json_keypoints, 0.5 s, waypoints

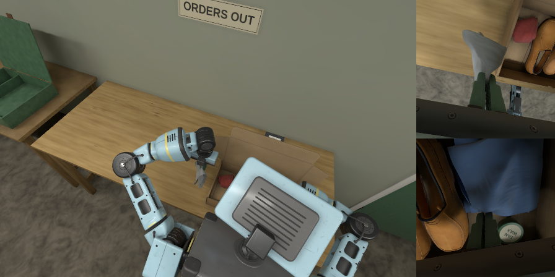R 453 -92 55, 1 -4 -100, 9 -100 4, 2. L 420 262 261, 0 0 -100, 0 -100 0, 4. Base. Camera -15 126 1071, 58 17 -79, 35 -93 6
{"right": {"points": [452.1, -87.2, 174.9, 452.1, -81.1, 54.5, 454.1, -102.8, 55.4]}, "left": {"points": [420.7, 262.1, 380.9, 420.2, 249.8, 261.0, 420.2, 274.2, 260.9]}, "base": [0.0, 0.0, 0.000]}

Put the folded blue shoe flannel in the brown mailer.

{"right": {"points": [450.8, -78.0, 152.5, 450.8, -72.7, 32.2, 452.4, -92.8, 33.0]}, "left": {"points": [420.8, 261.7, 380.8, 419.8, 249.8, 260.8, 420.0, 273.9, 260.8]}, "base": [0.0, 0.1, 0.000]}
